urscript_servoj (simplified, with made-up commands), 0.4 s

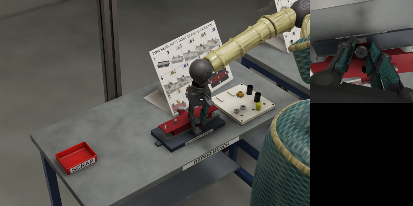R joints 116 41 66 126 -77 -74 110, 573 -89 93, 0 -1 -100, 52 85 -1, 31. Torso joints 611. Base. Camera -318 967 1211, 59 -54 -60, -68 -73 0
servoj([2.0303, 0.7096, 1.1522, 2.1946, -1.3468, -1.2966, 1.9273])
rq_move(183)
set_torso([0.611])
set_base([0.000, 0.000, 0.0000])

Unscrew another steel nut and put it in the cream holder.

servoj([2.0277, 0.7106, 1.1552, 2.1954, -1.3473, -1.2985, 1.9295])
rq_move(254)
set_base([0.000, 0.000, 0.0003])
